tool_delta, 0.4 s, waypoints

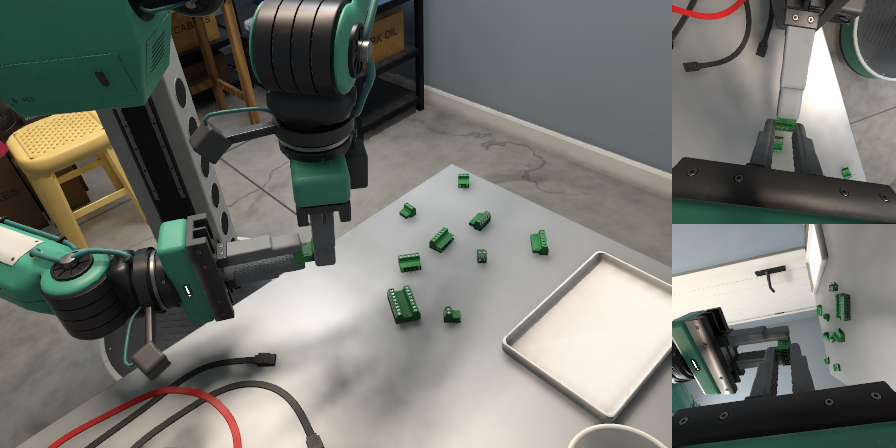R -90 362 388, 99 0 17, 0 100 1, 14. L -56 359 394, -8 100 0, -12 0 99, 20. Camera 473, -8 64 76, 99 12 0

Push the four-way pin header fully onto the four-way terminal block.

R498498506501500499486 L498501498499499498480
